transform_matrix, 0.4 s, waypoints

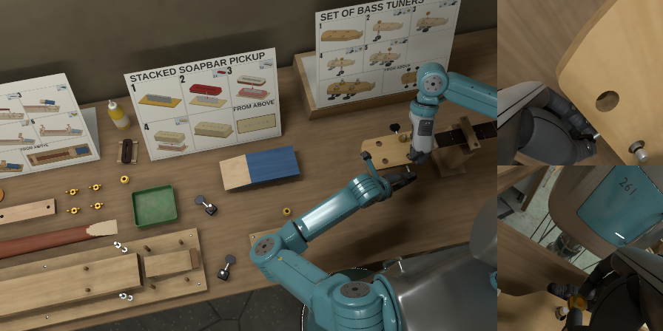R 418 -78 186, 0 0 -100, -96 27 0, 8, tips 18 30 107, 18 62 108, 6 44 69. L 372 -77 119, 18 -98 -9, 3 -9 100, 0, tips 15 -39 124, 25 -54 126, 6 -55 125. Base. Camera 56 447 1273, 36 -7 -93, -20 -98 0
right matrix: -0.267 -0.964 -0.002 0.418 -0.964 0.267 0.005 -0.078 -0.004 0.003 -1.000 0.186; gripper: 0.008; thumb: 0.018 0.030 0.107; index: 0.018 0.062 0.108; middle: 0.006 0.044 0.069
left matrix: 0.983 0.031 0.180 0.372 0.182 -0.086 -0.979 -0.077 -0.015 0.996 -0.090 0.119; gripper: 0.000; thumb: 0.015 -0.039 0.124; index: 0.025 -0.054 0.126; middle: 0.006 -0.055 0.125
base: 0.000 0.000 0.000

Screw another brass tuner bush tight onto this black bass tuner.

right matrix: -0.268 -0.963 0.000 0.418 -0.963 0.268 0.004 -0.078 -0.004 0.001 -1.000 0.186; gripper: 0.000; thumb: 0.017 0.033 0.105; index: 0.018 0.057 0.106
left matrix: 0.983 0.029 0.180 0.372 0.182 -0.084 -0.980 -0.077 -0.013 0.996 -0.088 0.122; thumb: 0.017 -0.054 0.118; index: 0.022 -0.045 0.122; middle: 0.006 -0.049 0.123
